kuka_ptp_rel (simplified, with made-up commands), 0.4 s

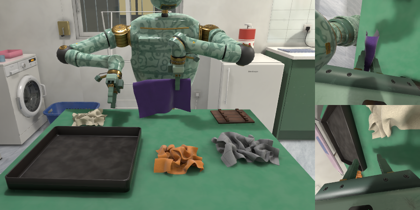R joints 71 61 -85 141 54 -96 21, 454 -222 100, 66 1 -75, -75 -3 -66, 55. L joints 87 27 -78 121 138 -124 49, 347 72 152, -18 -1 -98, 98 3 -18, 15. Torso joints 282. Base. Camera 1461 57 479, -93 -7 -36, -7 100 -1

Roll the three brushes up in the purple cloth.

R: PTP_REL {A1 0.10, A2 0.01, A3 0.06, A4 0.06, A5 0.17, A6 -0.10, A7 0.01}
L: PTP_REL {A1 -1.40, A2 0.08, A3 0.12, A4 1.62, A5 0.78, A6 0.05, A7 1.31}
L: GRIP(7.6)
